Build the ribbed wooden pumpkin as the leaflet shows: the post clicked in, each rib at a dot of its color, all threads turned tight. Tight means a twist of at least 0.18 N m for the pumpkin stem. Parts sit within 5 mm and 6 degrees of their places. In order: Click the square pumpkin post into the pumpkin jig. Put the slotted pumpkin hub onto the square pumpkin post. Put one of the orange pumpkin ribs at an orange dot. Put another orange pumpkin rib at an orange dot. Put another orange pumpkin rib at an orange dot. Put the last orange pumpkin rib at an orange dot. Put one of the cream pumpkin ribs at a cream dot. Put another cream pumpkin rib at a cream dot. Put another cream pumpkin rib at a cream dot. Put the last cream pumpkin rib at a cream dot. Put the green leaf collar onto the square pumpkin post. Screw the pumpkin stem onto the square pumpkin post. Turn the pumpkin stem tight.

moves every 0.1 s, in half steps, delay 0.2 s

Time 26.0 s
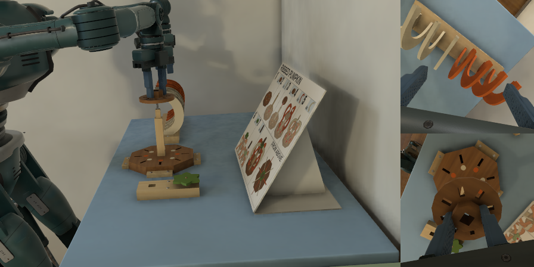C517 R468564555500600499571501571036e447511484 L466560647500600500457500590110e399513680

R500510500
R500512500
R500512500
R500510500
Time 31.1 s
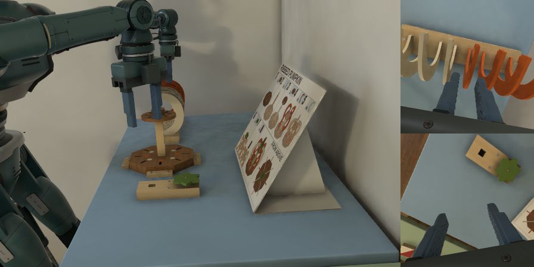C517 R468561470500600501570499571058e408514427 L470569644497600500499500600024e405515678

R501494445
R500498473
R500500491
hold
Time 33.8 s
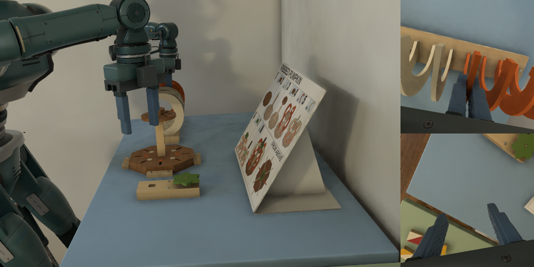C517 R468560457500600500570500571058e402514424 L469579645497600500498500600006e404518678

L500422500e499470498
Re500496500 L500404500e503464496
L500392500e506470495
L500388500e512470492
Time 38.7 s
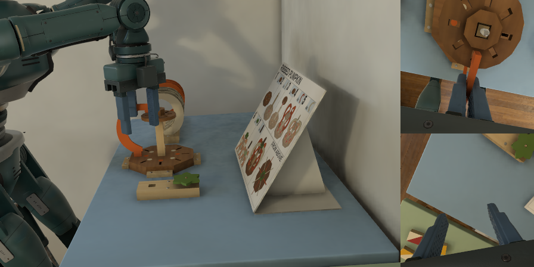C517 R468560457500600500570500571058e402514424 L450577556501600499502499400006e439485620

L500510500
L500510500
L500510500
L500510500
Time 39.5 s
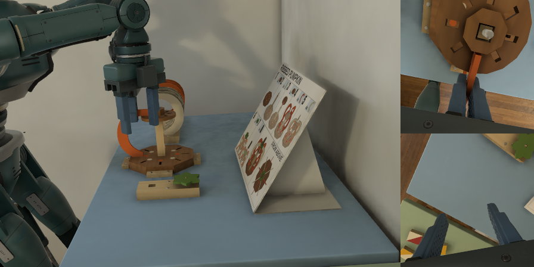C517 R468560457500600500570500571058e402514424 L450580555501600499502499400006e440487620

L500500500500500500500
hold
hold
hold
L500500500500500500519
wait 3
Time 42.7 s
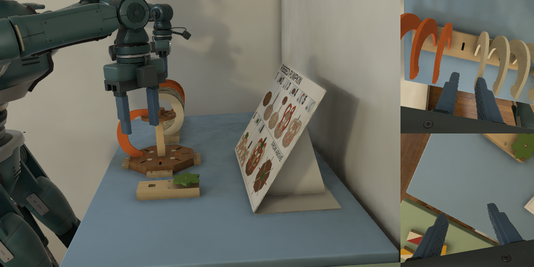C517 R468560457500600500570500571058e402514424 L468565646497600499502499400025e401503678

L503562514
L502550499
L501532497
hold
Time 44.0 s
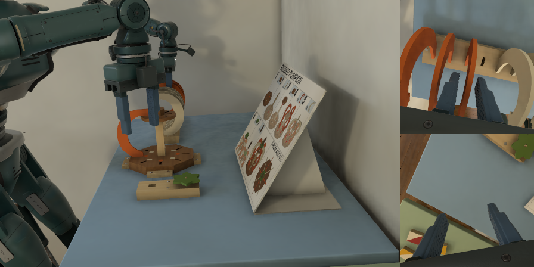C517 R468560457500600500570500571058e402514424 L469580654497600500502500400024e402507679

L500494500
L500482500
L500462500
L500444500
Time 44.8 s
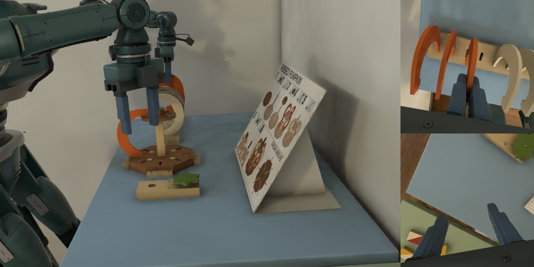C517 R468560457500600500570500571058e402514424 L469566654497600500503500400006e400504679

L508396471
L515408450
L520430429500502500500e536454466
L526456410501502497500
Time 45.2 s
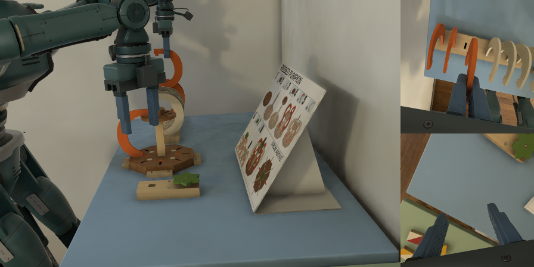C517 R468560457500600500570500571058e402514424 L470543650497600500503500400006e403496676

L528480398
L528502393
L529512395
L529518395
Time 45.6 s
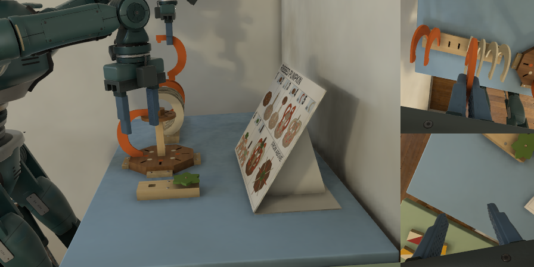C517 R468560457500600500570500571058e402513424 L475535631498600501502501400006e414489666

L530518392498500496500e553486437
L530518392e550488431
L529518395e550492427
L530518397
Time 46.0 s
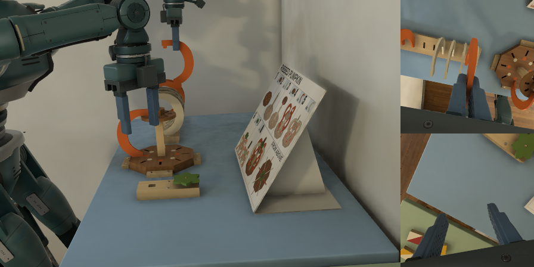C517 R468560457500600500570500571058e402514424 L482539608499600500502500400006e425487653

L529518395499500498500
L528518393
L528520393
L527524396499500498500
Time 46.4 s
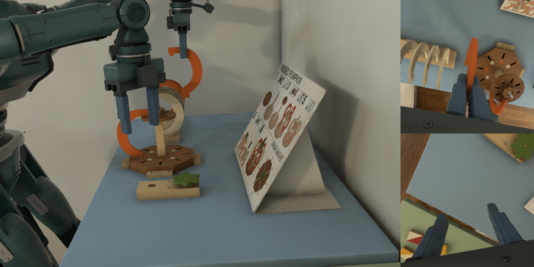C517 R468560457500600500570500571058e402514424 L488543586499600500502500400006e436487635

L524532398
L517544406
L502562425
L479582459498500496500
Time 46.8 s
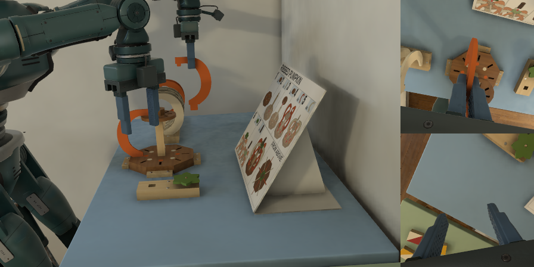C517 R468560457500600500570500571058e402514424 L494549564499600500502500400006e442493615

L460588487
L452576502e502510526
L457558504e500504518
L475540499e502510508
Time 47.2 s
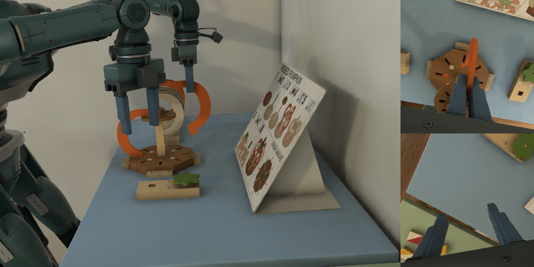C517 R468560457500600500570500571058e402514424 L489565556501600499502499400006e444498616

L491526500
L498514501
hold
hold
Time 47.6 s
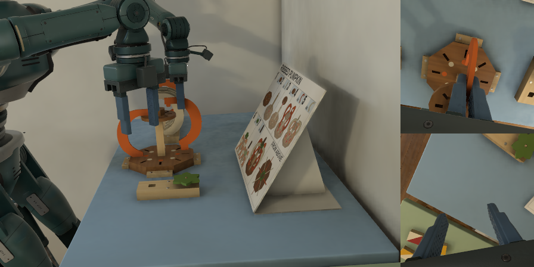C517 R468560457500600500570500571058e402514424 L484573556501600499502499400006e444499617

hold
L501502502501500502500
L505506504
L504510503503500501500
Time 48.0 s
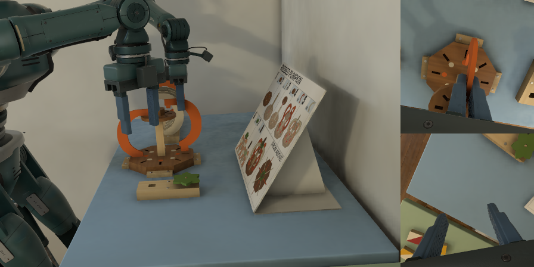C517 R468560457500600500570500571058e402514424 L484573556501600499502499400006e444499617

L501512502
L500512500
L500510500
L500510500
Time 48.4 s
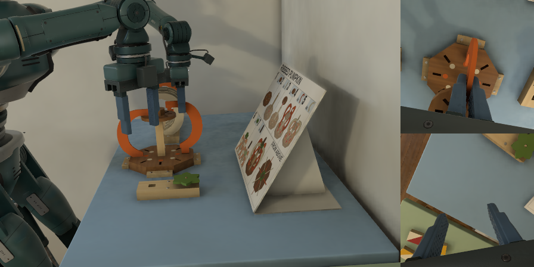C517 R468560457500600500570500571058e402514424 L485576556500600500502500400006e445501616

L500512500
L500512500
L500510500
L501510502
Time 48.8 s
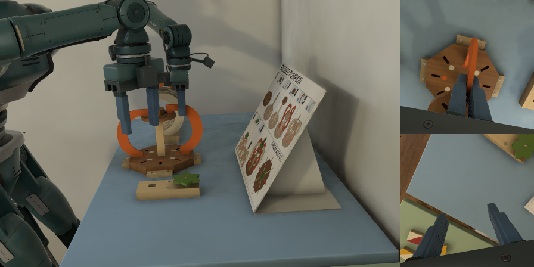C517 R468560457500600500570500571058e402514424 L485578556500600500502500400006e445502616

L501512502
hold
L500504500
hold
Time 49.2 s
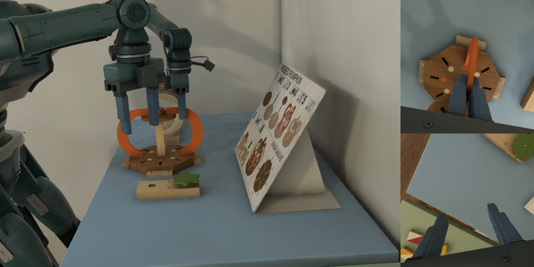C517 R468560457500600500570500571058e402514424 L485580556500600500502500400006e445503616

hold
L500500500
hold
hold
hold
L500500500500500500519
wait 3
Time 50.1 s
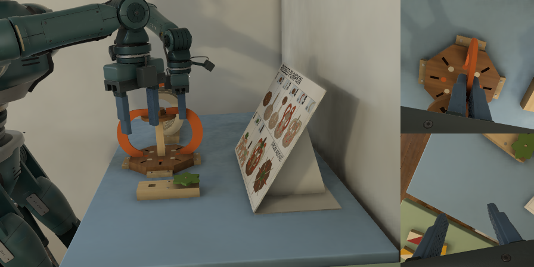C517 R468560457500600500570500571058e402514424 L485580556500600500502500400013e445503616

L500496500
L500482500
L501460502
L500428504
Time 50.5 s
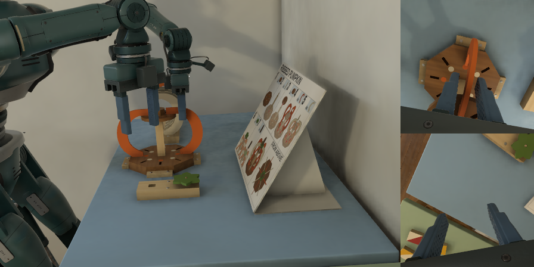C517 R468560457500600500570500571058e402514424 L485579556500600500502500400025e445502616

L498410517
L493424551
L487452583
L486480604
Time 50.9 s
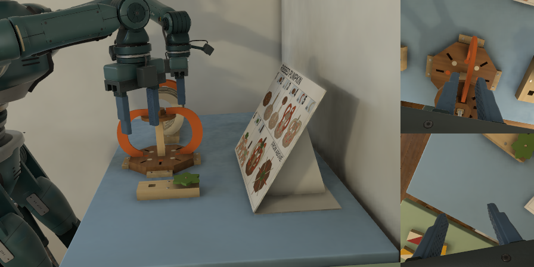C517 R468560457500600500570500571058e402514424 L484564559500600500502500400025e442494622

L485498611501500502500
L484506614
L484506614e457500587
L484506614499500503500e451502584
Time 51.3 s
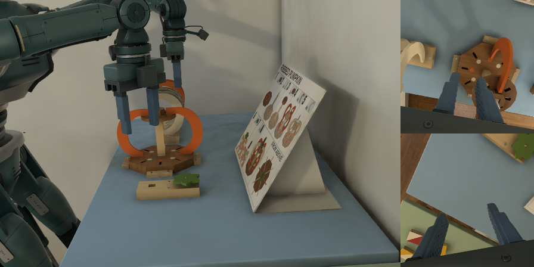C517 R468560457500600500570500571058e402514424 L481560581500600500502500400025e435493642

L484506614
L484508612
L484504612
L484506612501500502500
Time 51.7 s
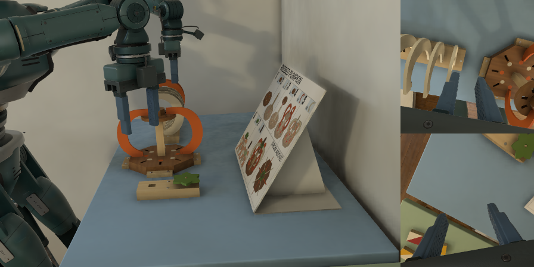C517 R468560457500600500570500571058e402514424 L477562605499600499502499400025e424494659

L484506614
L484506614e443518550
L484506614501500502500e443514543
L484506614
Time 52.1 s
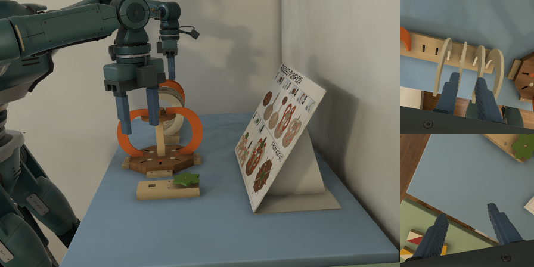C517 R468560457500600500570500571058e402514424 L474563629498600499502499400025e411499672

L485508611
L485516607
L486532595
L492556558
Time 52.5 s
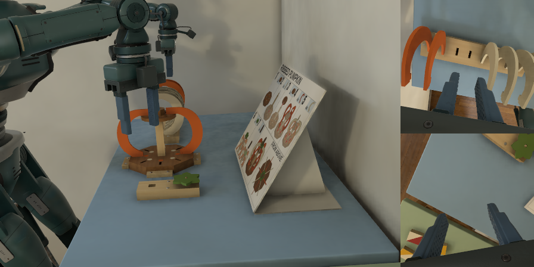C517 R468560457500600500570500571058e402514424 L470565653498600499502499400025e400504679

L499568523
L500558504
L500538500
L499518498
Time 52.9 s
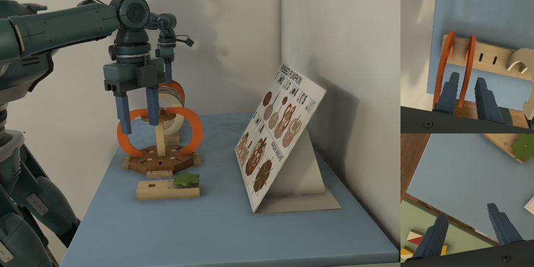C517 R468560457500600500570500571058e402514424 L468576664497600500502500400025e398508680

hold
hold
L500500500501498502476
L501500502
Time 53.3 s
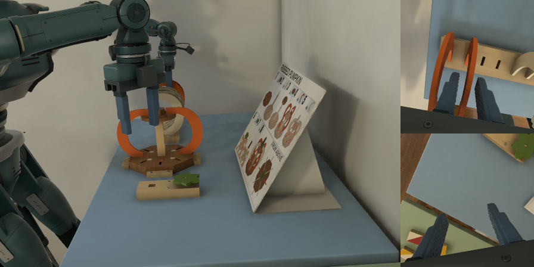C517 R468560457500600500570500571058e402514424 L468580664497600500502500400025e398509680

L503500501
hold
hold
hold
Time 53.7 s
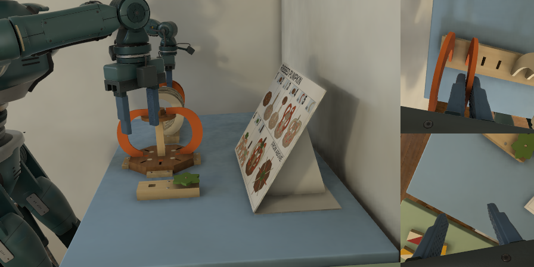C517 R468560457500600500570500571058e402514424 L468580664496600500503500400006e399509680

L500498500
L500484500
L500468500
L500448500
L500432500
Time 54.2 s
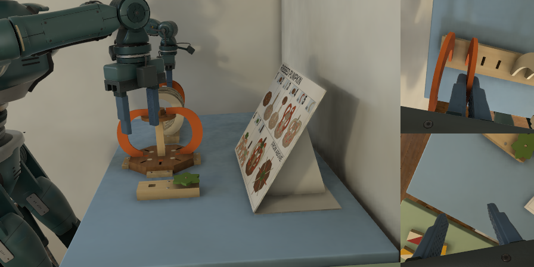C517 R468560457500600500570500571058e402514424 L469579664497600500503500400006e399508680

L500410496500502500500
L500398487500504500500
L499396471500510500500
L499402455500516500500
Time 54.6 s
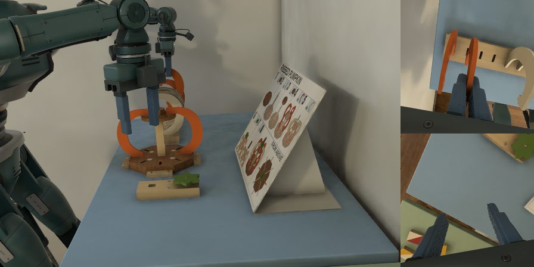C517 R468560457500600500570500571058e402514424 L469562663497600500502500400006e397504680

L499416437498522501500
L500432421498526501500
L498450409500532500500
L498466400499534498500e533466472
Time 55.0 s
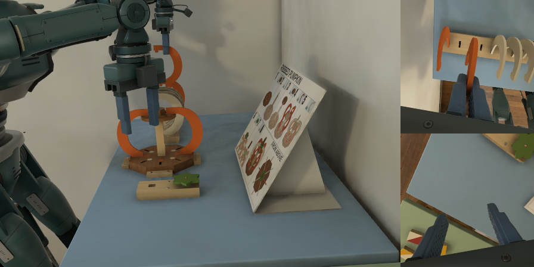C517 R468560457500600500570500571058e402514424 L468542652497600500489500401006e401498677

L499478397497536499500e534468469
L499484397498536501500e538472465
L499486397498536501500e542474460
L498486395497536499500
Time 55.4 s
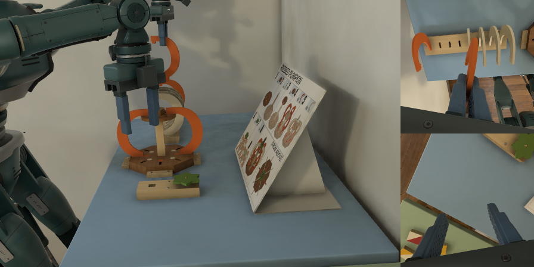C517 R468560457500600500570500571058e402514424 L468536634498600501467500405006e406493673

L498484395497536499500
L498486395499536498500
L500486396499536498500
L499486397497536499500e542476438
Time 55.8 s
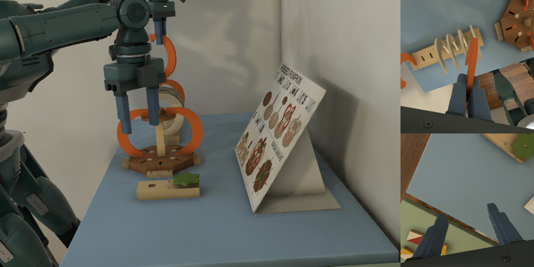C517 R468560457500600500570500571058e402514424 L468532609498600500441499419006e418487660

L499486397497534499500
L499484397499534498500
L498486395500536500500
L498484395497536499500
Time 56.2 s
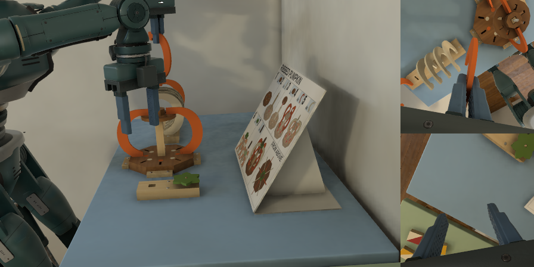C517 R468560457500600500570500571058e402514424 L468529587499600500422500437006e427482646

L498486395497536499500
L499486397499536498500e524488411
L498490395499536498500e519490407
L498494395499536498500e517498406
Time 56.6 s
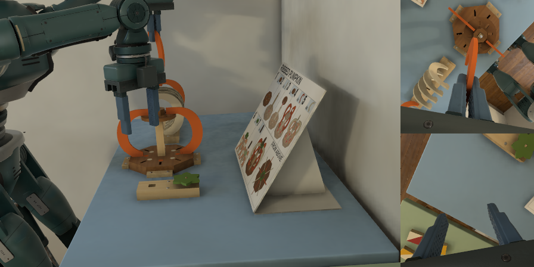C517 R468560457500600500570500571058e402514424 L468526565499600500408499461006e434480628

L500512399499536498500e516510409
L499532406499534498500
L498562427499526498500
L498586449499518498500
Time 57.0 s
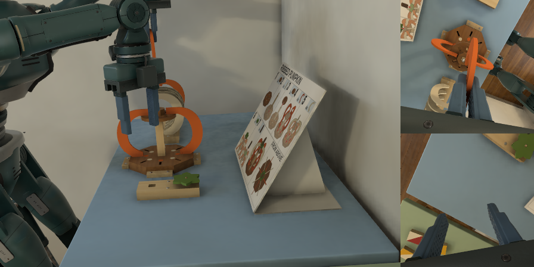C517 R468560457500600500570500571058e402514424 L468527543500600500401500486006e438482609

L500604478498510501500
L499610498
L500610509
L500608513
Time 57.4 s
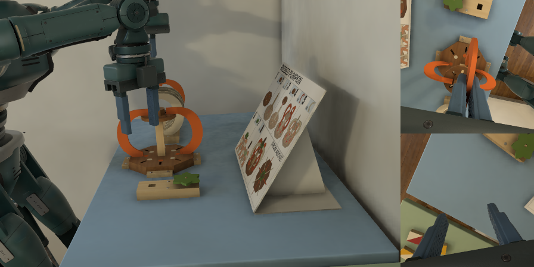C517 R468560457500600500570500571058e402514424 L468545534500600500400500498006e442491605

L499594521
L499576525e507524521
L500554518e504514512
L499534507e504514503
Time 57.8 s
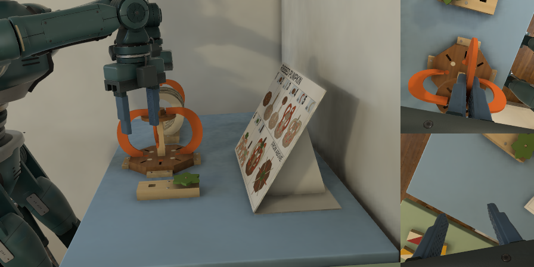C517 R468560457500600500570500571058e402514424 L468567537500600500400500498006e445500608

L498516501
hold
hold
hold
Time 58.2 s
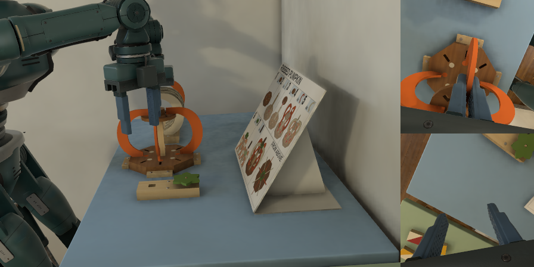C517 R468560457500600500570500571058e402514424 L467573539500600500400500498006e445502609

L501502502
L504506503
L503510501
L502512499
L500512500501502497500
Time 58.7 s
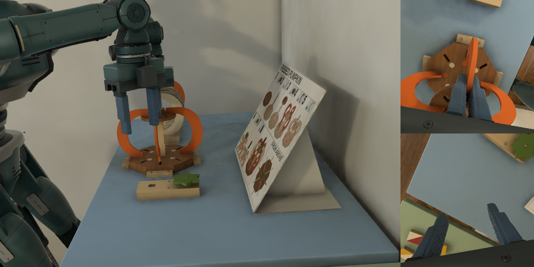C517 R468560457500600500570500571058e402514424 L468574539500600500400500498006e445502609

L500512500
L500510500500500500500
L501512502
L500512500
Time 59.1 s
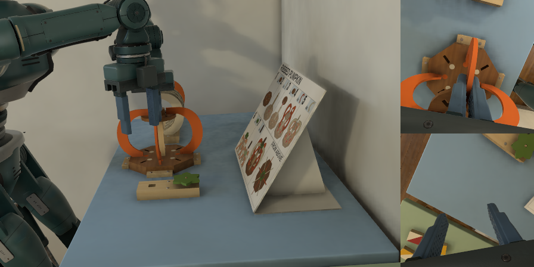C517 R468560457500600500570500571058e402514424 L468577539501600500400501499006e445503608

L500512500
L500512500
L500512500
L500508500
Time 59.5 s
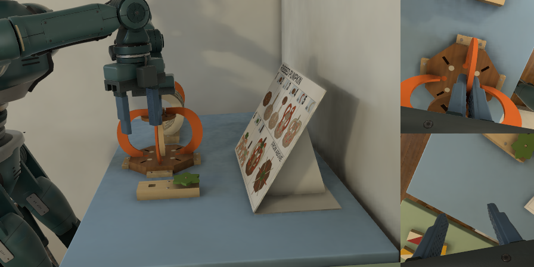C517 R468560457500600500570500571058e402514424 L468579539501600500400501498006e446505608

L500504500
hold
hold
L500500500
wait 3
L500500500500500500519
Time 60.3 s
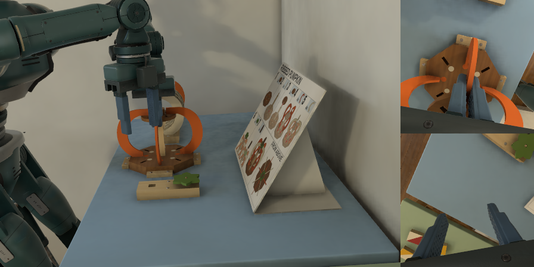C517 R468560457500600500570500571058e402514424 L468580539501600500400501498006e446505608

hold
hold
hold
hold
hold
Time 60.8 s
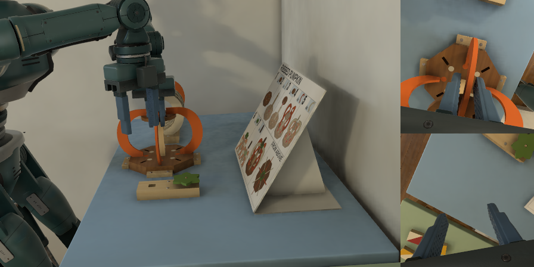C517 R468560457500600500570500571058e402514424 L468580539501600500400501498025e446505608

L500494500
L500478500
L501454502
L500426504500498500500
L501414520500494500500
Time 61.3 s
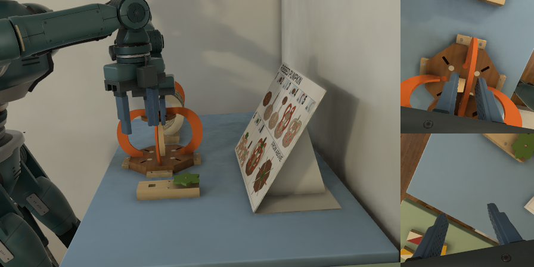C517 R468560457500600500570500571058e402514424 L468577539501600500400501498025e445503609

L502428553500482500500
L503454584501472502500
L502480600501466502500
L500498606501464502500
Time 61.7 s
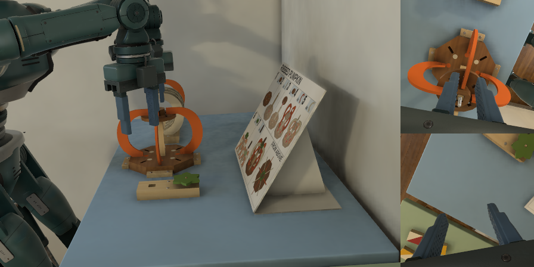C517 R468560457500600500570500571058e402514424 L468561547501600500401501489025e443495619

L500504606501464502500e473494591
L501504607501464502500e466494587
L502504605500464500500e463498585
L502506605501464502500e459504582
